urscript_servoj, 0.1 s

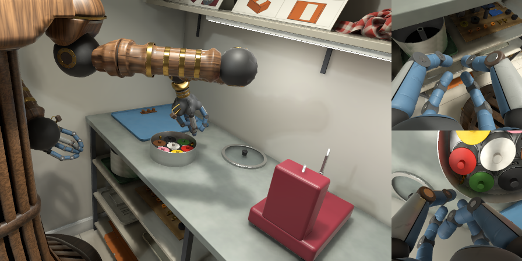R joints 74 95 -108 131 62 -79 18, 559 -418 937, 24 -24 -94, 71 70 0, 10, tips 0 -15 179, -26 0 121, 0 15 179, -40 0 179. L joints 81 -57 -16 134 40 -108 19, 350 66 762, 57 -66 -49, -32 -73 60, 29, tips 0 25 178, 24 0 178, 0 -24 178, -24 0 178. Torso joints 324. Base. Camera -539 -890 1495, 84 35 -42, 43 -89 12
servoj([1.2853, 1.6556, -1.8765, 2.2857, 1.0849, -1.3806, 0.3155]) # right
rq_move(242) # right
set_thumb([0.000, -0.015, 0.179]) # right
set_index([-0.026, 0.000, 0.121]) # right
set_middle([0.000, 0.015, 0.179]) # right
set_ring([-0.040, 0.000, 0.179]) # right
servoj([1.4150, -1.0009, -0.2866, 2.3366, 0.6927, -1.8765, 0.3236]) # left
rq_move(217) # left
set_thumb([0.000, 0.025, 0.178]) # left
set_index([0.024, 0.000, 0.178]) # left
set_middle([0.000, -0.024, 0.178]) # left
set_ring([-0.024, 0.000, 0.178]) # left
set_torso([0.324])
set_base([0.000, 0.000, 0.0000])

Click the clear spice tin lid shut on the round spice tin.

servoj([1.2858, 1.6553, -1.8767, 2.2826, 1.0846, -1.3790, 0.3122]) # right
rq_move(238) # right
set_thumb([0.000, -0.017, 0.179]) # right
set_index([-0.024, 0.000, 0.128]) # right
set_middle([0.000, 0.017, 0.179]) # right
set_ring([-0.036, 0.000, 0.179]) # right
set_index([0.024, 0.000, 0.179]) # left
set_middle([0.000, -0.024, 0.179]) # left
set_ring([-0.025, 0.000, 0.179]) # left
set_base([0.000, 0.000, 0.0004])
